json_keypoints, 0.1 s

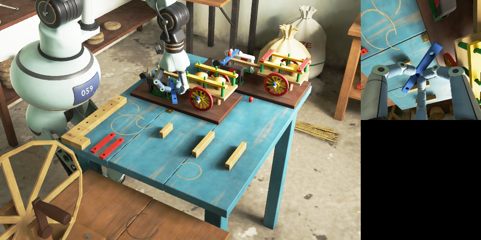R 432 -11 116, 1 -1 -100, 80 60 0, 13, tips 0 -19 132, 9 8 131, -10 8 130. Base. Camera 1051 -1023 849, -41 70 -58, 86 51 -1
{"arm": {"points": [431.5, -10.4, 235.5, 419.2, -20.8, 115.5, 445.7, -1.2, 115.6], "thumb": [0.0, -19.4, 132.2], "index": [8.6, 7.7, 130.5], "middle": [-9.9, 7.7, 130.4]}, "base": [0.0, 0.0, 0.000]}

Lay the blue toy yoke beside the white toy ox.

{"arm": {"points": [393.7, 25.4, 235.4, 384.9, 20.9, 115.4, 403.1, 30.3, 115.4], "thumb": [0.0, -14.7, 130.0], "index": [6.6, 4.2, 128.3], "middle": [-7.9, 4.3, 128.2]}}
